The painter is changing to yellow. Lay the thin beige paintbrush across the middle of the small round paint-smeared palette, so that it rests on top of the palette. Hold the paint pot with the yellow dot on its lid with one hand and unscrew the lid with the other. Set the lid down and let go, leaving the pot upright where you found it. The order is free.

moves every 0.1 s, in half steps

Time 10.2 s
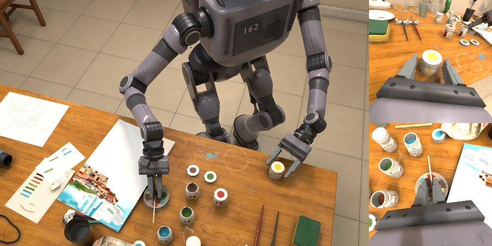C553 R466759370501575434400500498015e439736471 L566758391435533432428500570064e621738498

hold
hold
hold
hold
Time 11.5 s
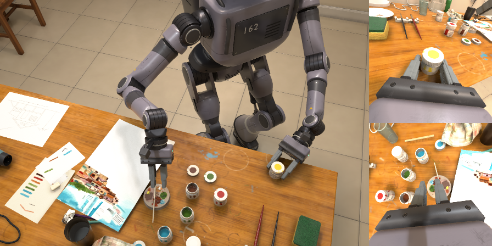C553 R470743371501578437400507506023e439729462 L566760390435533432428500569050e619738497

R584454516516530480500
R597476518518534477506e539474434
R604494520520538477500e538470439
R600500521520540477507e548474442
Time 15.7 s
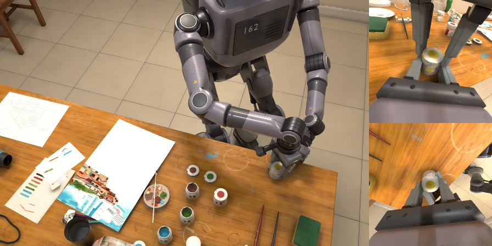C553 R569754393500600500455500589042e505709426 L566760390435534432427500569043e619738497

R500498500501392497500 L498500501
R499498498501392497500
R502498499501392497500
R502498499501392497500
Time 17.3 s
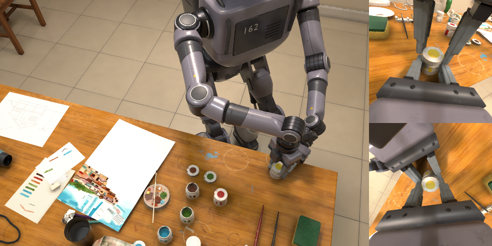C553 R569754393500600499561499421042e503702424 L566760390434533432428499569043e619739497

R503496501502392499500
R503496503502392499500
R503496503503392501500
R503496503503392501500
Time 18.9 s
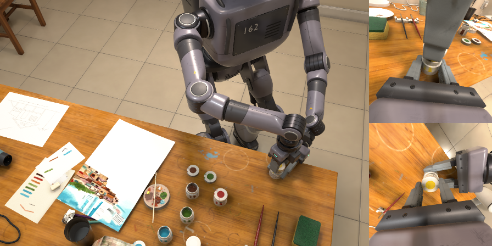C553 R568749393500600500578500562042e503697424 L566760390435533432428500569043e619739497

R473486484500534500500
R468494479500536500500
R466500480500536500500
R463504479500536500500
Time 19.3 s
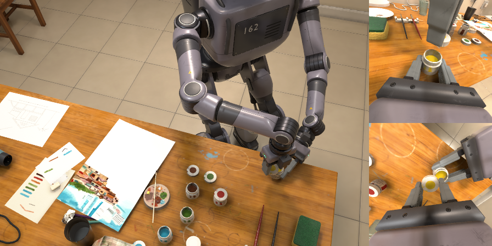C553 R562748389500600500591500542042e498697423 L566760390435533432428500569043e619739497

R461508477500536500500
R463514477500536500500
R468522481500534500500
R473540484500532500500
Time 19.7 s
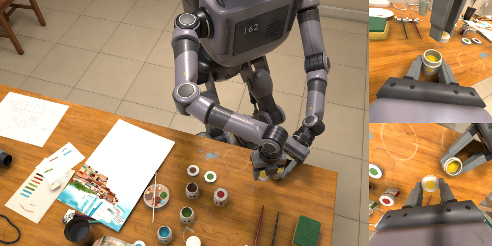C553 R554752384500600500599500514042e493698423 L566760390435533432428500569043e619739497

R478556486500530500500
R486556490500522500500
R494542496500514500500
R497522499
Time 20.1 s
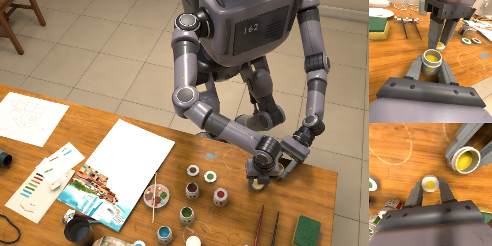C553 R551762382501600501600499499042e492703424 L566760390435533432428500569043e619739497

R500508500498502501500
R500500500
hold
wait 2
R500502500
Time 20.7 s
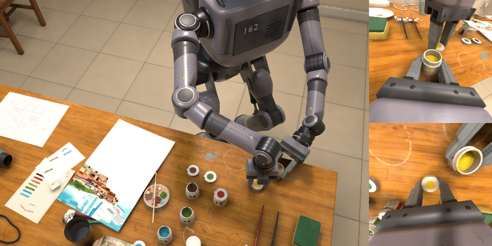C553 R551763382500600500600500499042e492703424 L566760390435533432428500569043e619739497

R500506500
R500512500
R500512500
R500512500
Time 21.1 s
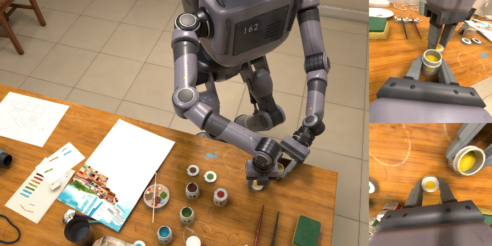C553 R551764382501600500600499499042e492704424 L566760390435533432428500569043e619739497

R500500500
hold
hold
hold
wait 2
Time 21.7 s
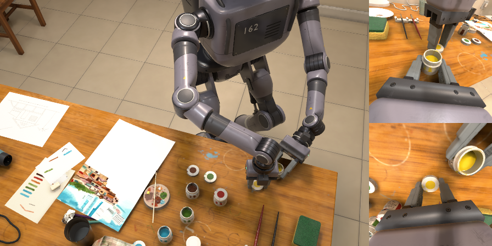C553 R551764382500600500600500499042e492704424 L566760390435533432428500569043e619739497

R500500500502500499511 L500500500500500500523
hold
hold
hold
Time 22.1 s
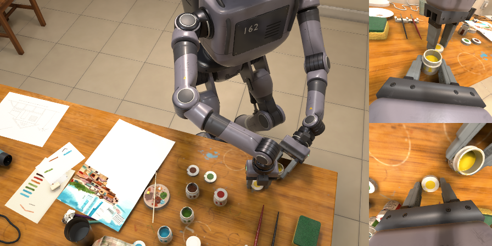C553 R551764382501600501600499499053e492704424 L566760390435533432428500569048e619739497

hold
hold
R500486500 L509494508
R499460503 L525482523
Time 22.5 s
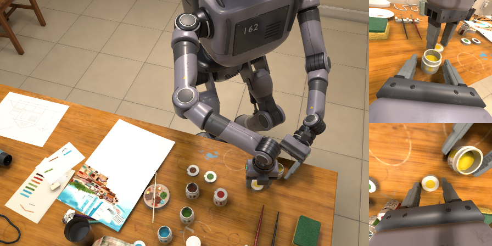C553 R551762382501600501600499499053e492704424 L567759391435533432428500569066e620739498

R498438507496500499500 L538466538503500497506
R494430513488500496503 L544448544506500494500
R489432518480500492506 L544434544511500490500
R487438523475500487500 L539424540516500484500
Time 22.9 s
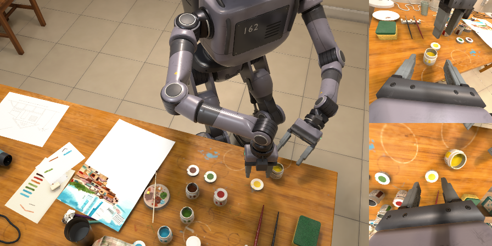C553 R549747385505599489600495499059e484698424 L576748401437541434428500569072e635738503

R488444527470500485510 L532426533518500483504
R486446528470500485500 L528434526516500486500
R488450527472500486503 L518454517509500490500
R489456523477500487500 L507478508
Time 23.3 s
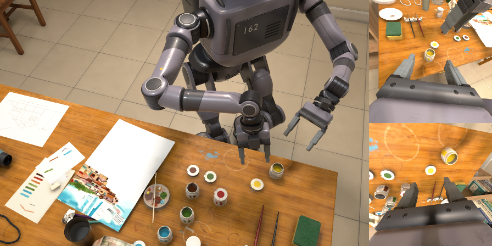C553 R546736391516593468599483501066e469695427 L581736406441553438428500569076e643729502

R491470516485500492500
R496488508
hold
R500502500500500500500 L499500498502500499500
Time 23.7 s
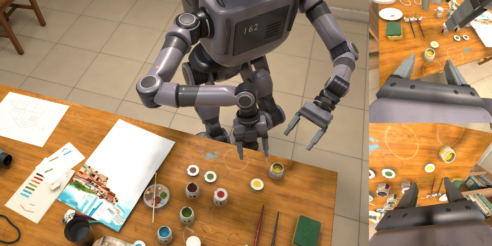C553 R546733393518591464598481502066e465694428 L581736406441553439428500569076e644729502

hold
hold
hold
hold
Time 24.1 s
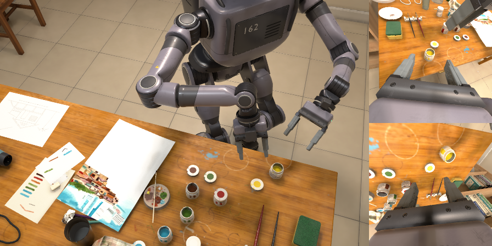C553 R546733393518591464598481502066e465694428 L581736406441553439428500569076e643728501

hold
hold
hold
hold
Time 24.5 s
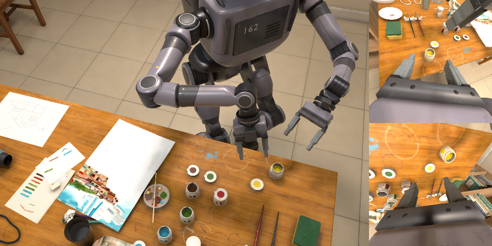C553 R546733393518591464598481502066e465694428 L581736406441553439428500569076e643728501

done
